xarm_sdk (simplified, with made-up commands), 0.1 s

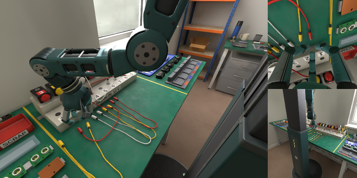R 384 173 64, 24 14 -96, 68 68 27, 19, tips 0 -18 153, 16 9 152, -15 9 152. Base. Camera 7 304 442, 48 -66 -58, -80 -60 2
arm.set_servo_cartesian([383.6, 173.0, 63.5, 164.4, 4.0, 134.2])
arm.set_gripper_position(109)
arm.move_thumb(0.0, -17.5, 152.7)
arm.move_index(15.5, 9.0, 152.5)
arm.move_middle(-15.4, 8.9, 152.3)
base.move(0.0, 0.0, 0.0)

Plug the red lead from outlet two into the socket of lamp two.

arm.set_servo_cartesian([374.3, 176.6, 50.9, 167.1, 7.8, 136.4])
arm.set_gripper_position(108)
arm.move_thumb(0.0, -17.6, 152.8)
arm.move_index(15.9, 8.7, 152.4)
arm.move_middle(-15.9, 9.1, 152.5)
base.move(-0.1, 0.0, 0.0)
